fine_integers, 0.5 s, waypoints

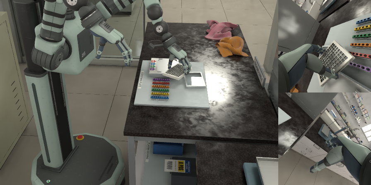R 425 -395 348, 0 0 -100, 100 0 0, 81, tips 13 -10 103, 18 89 104, 3 90 105, -11 90 102. L 526 101 67, 6 1 -100, -95 32 -5, 79, tips 12 8 104, 20 -83 105, 5 -84 105, -8 -35 50. Base. Camera 781 -1226 797, -27 80 -54, 95 31 -1
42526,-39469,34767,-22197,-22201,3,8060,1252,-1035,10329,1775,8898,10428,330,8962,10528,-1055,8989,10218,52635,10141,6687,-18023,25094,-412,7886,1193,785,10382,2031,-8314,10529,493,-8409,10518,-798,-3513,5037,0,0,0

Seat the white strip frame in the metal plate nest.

42584,-39527,34718,-22205,-22208,-2,8060,1251,-1032,10330,1776,8896,10428,329,8961,10529,-1056,8988,10219,46948,17210,6535,-23640,19685,-340,6424,1223,177,10522,1999,-7766,10580,593,-8209,10518,-796,-3516,5028,-8,5,-1
